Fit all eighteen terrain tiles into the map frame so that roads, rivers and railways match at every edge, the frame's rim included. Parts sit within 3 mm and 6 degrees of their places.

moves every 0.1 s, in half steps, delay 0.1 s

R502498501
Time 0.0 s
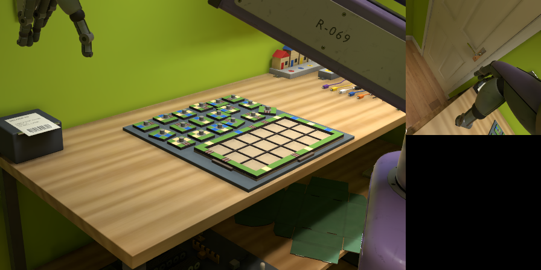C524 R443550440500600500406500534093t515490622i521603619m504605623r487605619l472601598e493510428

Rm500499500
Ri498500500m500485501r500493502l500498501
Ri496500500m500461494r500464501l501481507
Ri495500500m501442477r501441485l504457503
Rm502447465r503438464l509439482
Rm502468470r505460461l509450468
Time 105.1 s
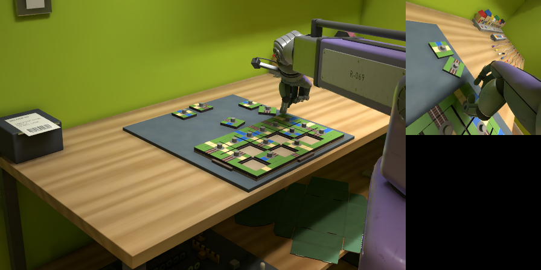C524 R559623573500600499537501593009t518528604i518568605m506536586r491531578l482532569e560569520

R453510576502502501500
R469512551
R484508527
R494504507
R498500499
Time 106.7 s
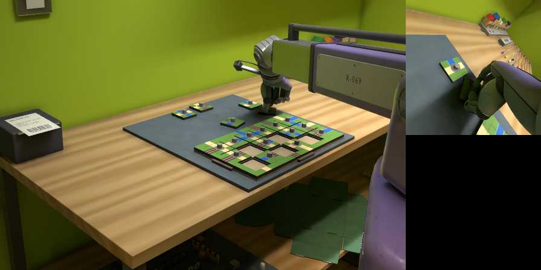C524 R551630587499600500538500592000t518535604i519559604m506537586r491532578l482532570e551576536

R500498500t500500499i500499500
R500492500t500500499i500497499m500499497r500499497l501500498
R500484500m500498496r500499496l501499497
R501472498t500502499m500498496l501499496
R500464494i500497499m500498496r500499496
R495464476500504500500m500499496r500499496l501500498
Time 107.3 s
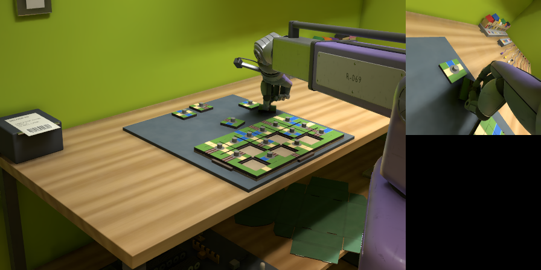C524 R551627588499600500538501592000t518535604i519558604m506535583r492531575l483531567e551573536

R489472453500512500500r500499496l501500498
R480482424501520498500r500499496
R475490399501524498500
R472496382500528500500
R471498377498530499500
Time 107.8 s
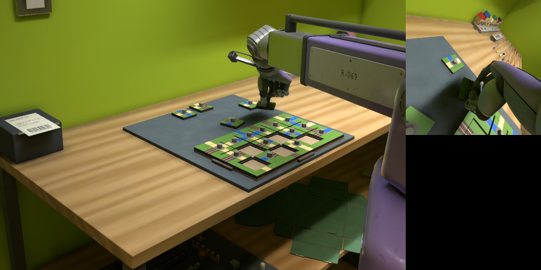C524 R547621574500600500549500587000t518535604i519558604m506534579r492530571l483531563e545568524

R471500377498530499500
R470500375498530499500
R470500375498532499500
R470500375498532499500
R471502377498530499500
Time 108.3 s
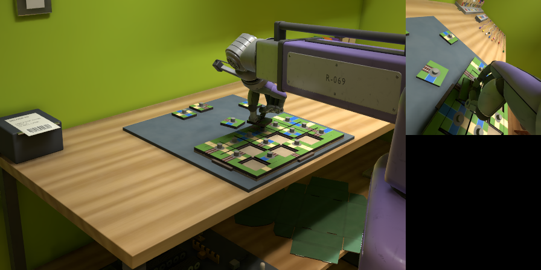C524 R539621543500600501570500572000t518535604i519558604m506534579r492529571l483531563e535568498

R473506386498528501500
R477512408498524501500
R483516435498516499500
R492516464498508499500
R498514487
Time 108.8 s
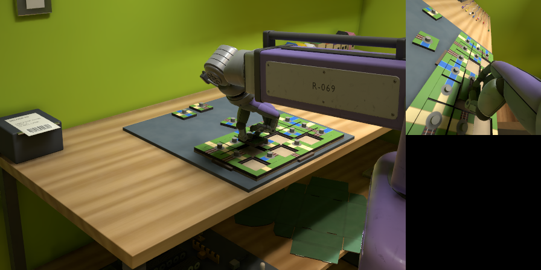C524 R533623518500600501584499555000t518535604i519558604m506534579r492529571l483531563e527569479

R499508498
hold
R500500500498500499500
hold
hold
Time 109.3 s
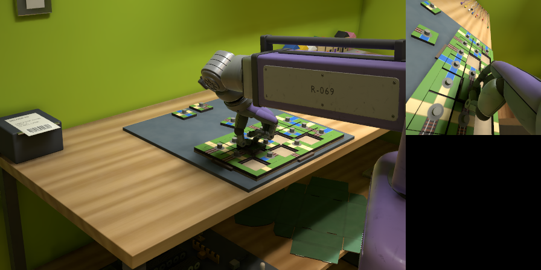C524 R533625516500600500584500554000t518535604i519558604m506534579r492529571l483531563e527571479

R502502501500502500500
R502504501500504500500
R502510501
R500514500t500501500i501497498m500499499
R500516500
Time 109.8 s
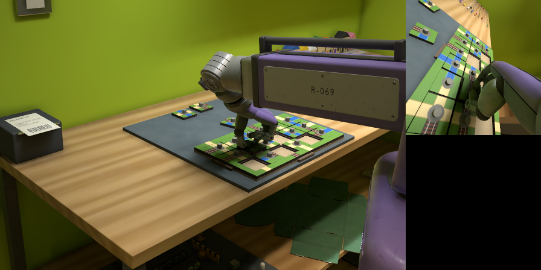C524 R533626516500600500585500552000t518535604i519558604m506534579r492529571l483531563e527572479

R501512498
R502508499
hold
R500504500
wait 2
R500500500i500498499r500500499
Ri500499500r500500501
R502498501t500499500i500501500r499500500
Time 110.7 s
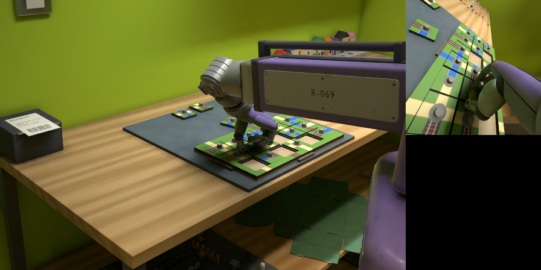C524 R533628516500600500585500552000t518536604i519559604m507533578r492529572l483531563e526574479

Rr500500499
R501492498t500498500i500501500r500500499
R501486498t500498500i500501500
R500478500t500494501i499505501l500500501
R498474506t500492501i499508501m500501503r500501503l500500502
R492476521502492501500t500495501m500502506
